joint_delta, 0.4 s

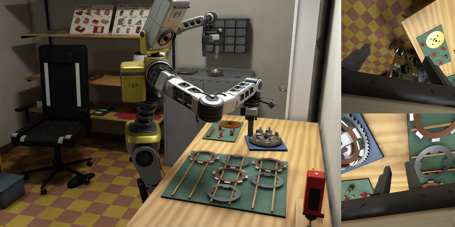R joints 65 61 -63 109 -100 98 -116, 418 -286 109, 0 0 -100, -34 -94 0, 29. L joints 149 60 -124 99 -61 105 -125, 378 331 351, 0 0 -100, 35 -94 0, 110. Torso joints 468. Base. Camera -76 -1640 640, 11 95 -30, 99 -12 -1

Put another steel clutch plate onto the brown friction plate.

R407636492611490401541500 L499500500499499500499500 B500500500
